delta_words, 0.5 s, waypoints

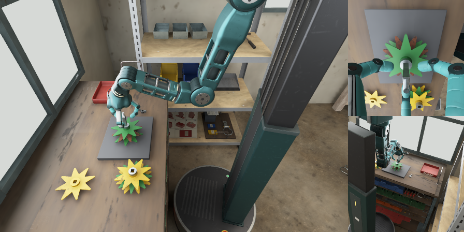R -216 592 623, 1 100 0, 87 -1 -49, 53, tips 0 -35 140, 30 17 140, -30 17 140. Base. Camera 1518, 0 67 74, 100 0 0

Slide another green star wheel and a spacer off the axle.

R down 23 near 1 tipaway 0t500500500i500500499m500500500 B500500500
